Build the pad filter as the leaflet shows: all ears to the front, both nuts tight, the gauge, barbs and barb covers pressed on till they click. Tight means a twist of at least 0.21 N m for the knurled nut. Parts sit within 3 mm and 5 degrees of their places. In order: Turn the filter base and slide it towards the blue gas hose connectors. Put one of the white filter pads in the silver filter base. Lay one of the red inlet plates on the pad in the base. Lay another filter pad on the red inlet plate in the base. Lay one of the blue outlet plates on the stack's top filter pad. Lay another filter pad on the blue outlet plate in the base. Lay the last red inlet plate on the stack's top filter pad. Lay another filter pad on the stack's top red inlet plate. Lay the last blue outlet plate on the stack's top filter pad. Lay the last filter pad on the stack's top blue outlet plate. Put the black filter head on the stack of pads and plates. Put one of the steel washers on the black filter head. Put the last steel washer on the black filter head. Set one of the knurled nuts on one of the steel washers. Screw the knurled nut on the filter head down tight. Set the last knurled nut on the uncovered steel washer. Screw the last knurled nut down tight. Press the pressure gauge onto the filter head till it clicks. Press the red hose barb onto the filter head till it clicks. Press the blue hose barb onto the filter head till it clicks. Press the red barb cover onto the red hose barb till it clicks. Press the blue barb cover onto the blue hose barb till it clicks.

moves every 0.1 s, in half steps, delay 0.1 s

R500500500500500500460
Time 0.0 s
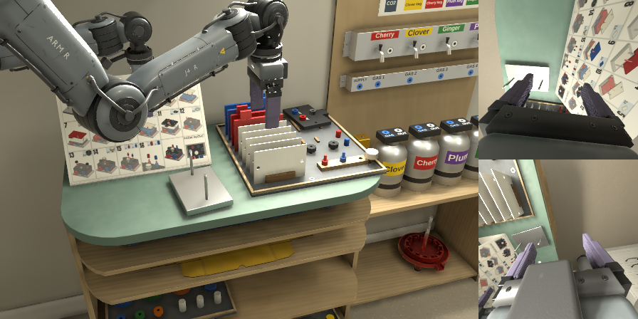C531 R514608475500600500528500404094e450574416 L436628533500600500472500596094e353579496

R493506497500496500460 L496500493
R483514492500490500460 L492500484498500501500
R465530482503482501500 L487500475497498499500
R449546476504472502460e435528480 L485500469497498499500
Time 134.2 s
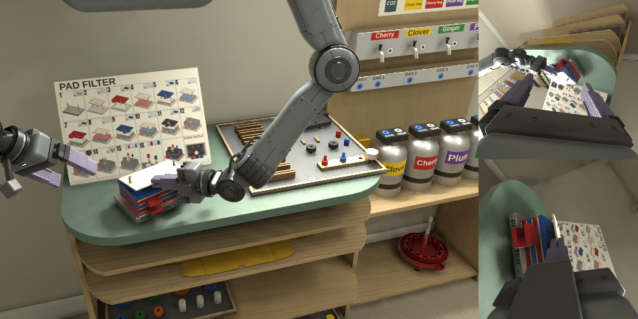C531 R445661493405514529489402513002e552583485 L417624444549573547413543524094e326537441

R500500500500500500509
hold
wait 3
R502500499
R514498496
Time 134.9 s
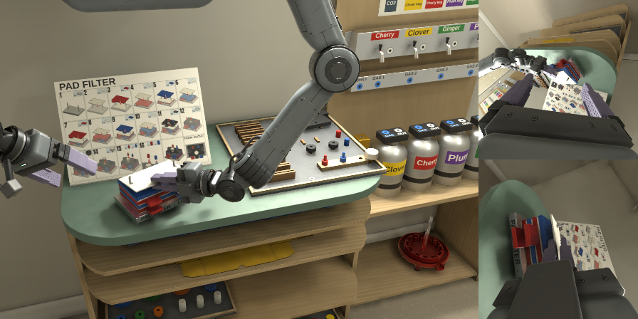C531 R445661493405514529489402513011e552583485 L417624444549573547413543524094e326537441

R528494492
R536482486
R537466488500502500529
R538448500498508494500
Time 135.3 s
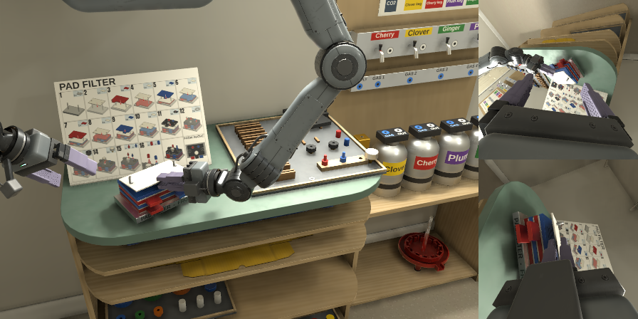C531 R450659491405514528489402514011e556580484 L417624444549573547413543524094e326537441

R537438517494514487500
R536452541494520483500
R537474557492524479500
R536484567490526478500
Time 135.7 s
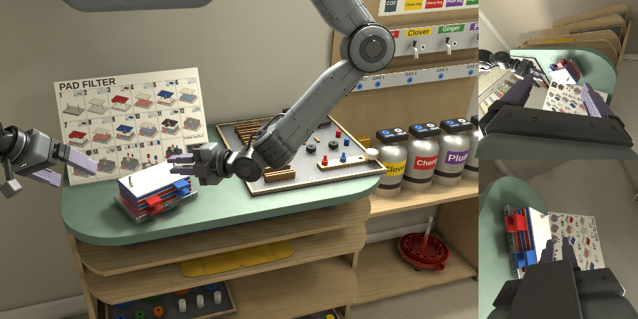C531 R458647495410524537482403518025e569571483 L417624444549573547413543524094e326537441

R536484572490528478500
R537484576490528478500
R536482579490528478500e519484507
R539480584492530479500
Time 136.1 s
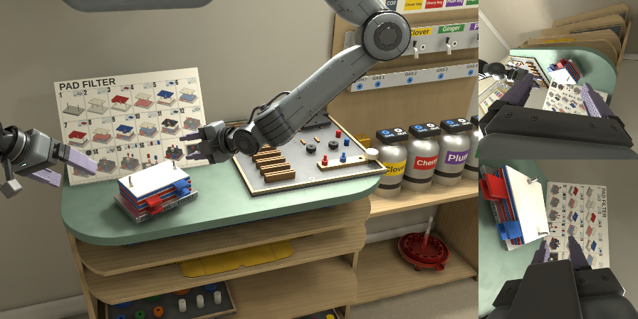C531 R466644510425542551470410531040e575565482 L417624444549573547413543524094e326537441

R539478587493530481500
R540476588493530481500
R541474590493530481500
R544472591493532481500
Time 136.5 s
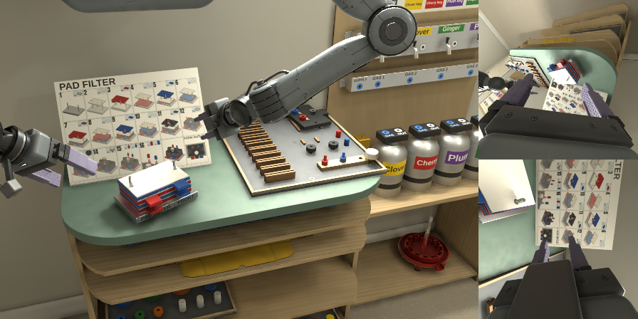C531 R475639529445556563465417544040e578563484 L417624444549573547413543524094e326537441

R546472591493532481500
R548472593491532482500
R552472593489532483500
R555476590490532485500
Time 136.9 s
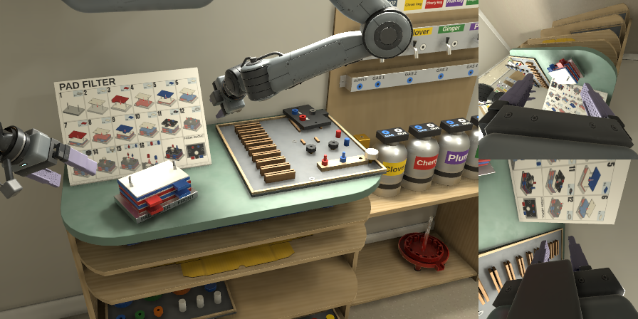C531 R486633549470566569466425557040e577564486 L417624444549573547413543524094e326537441

R560478590490532485500e484522531
R563482588487532487500e487520539
R567486586486532490500
R571494581486530490500
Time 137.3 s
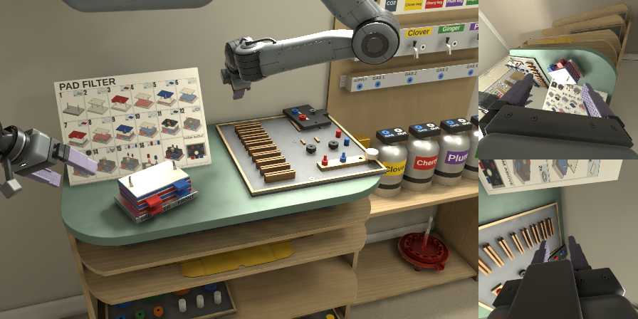C531 R499628569494574567474434571040e574569493 L417624444549573547413543524094e326537441

R573502577485530491500
R571510571482528495500
R568514561482526497500
R571524555481526500500
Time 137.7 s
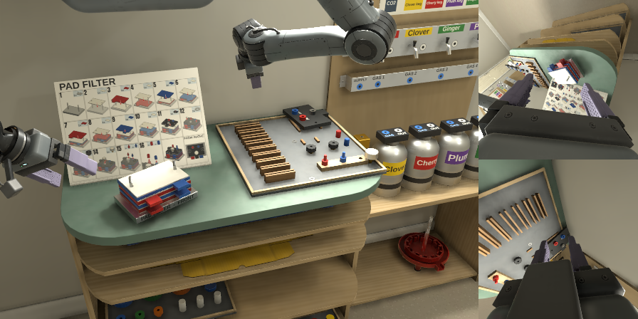C531 R514628587512581557488444582040e572571496 L417625444549573548413543524094e326537441

R573532555479526501500
R574542552476526503500
R571550552475526506500
R565558549475524509500
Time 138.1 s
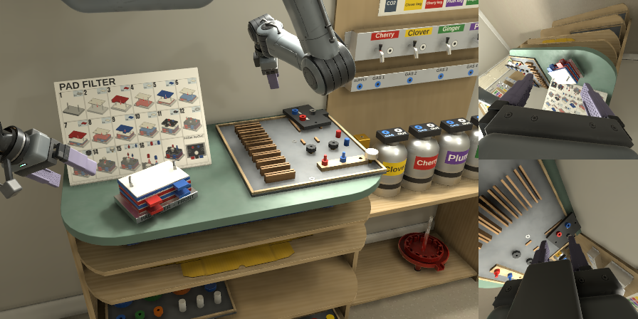C531 R530635598521590539506459591040e546586490 L417624444549573547413543524094e326537441

R562562548476522511500
R561564551477522512500
R561564551476524515500
R562558553480524517500
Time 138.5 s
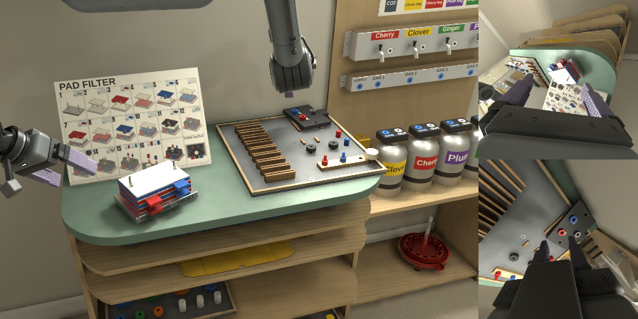C531 R544649608518597517525478594040e530591508 L417624444549573548413543524094e326537441

R568552554483526518500
R571542552487526518500
R573532551494528516500
R555530534498522511500
